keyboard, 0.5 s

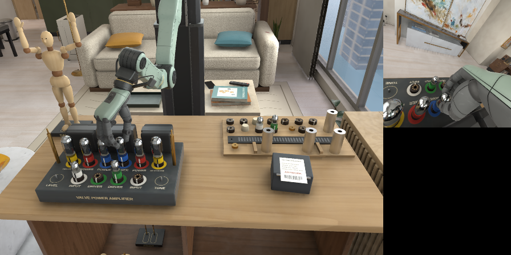R -254 544 798, 8 99 -10, -69 -1 -72, 21, tips 20 36 148, 30 76 150, 7 75 150, -13 51 67. Base. Camera 703, -2 53 85, 100 4 0

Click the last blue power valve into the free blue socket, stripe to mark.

> f14 s1 x15
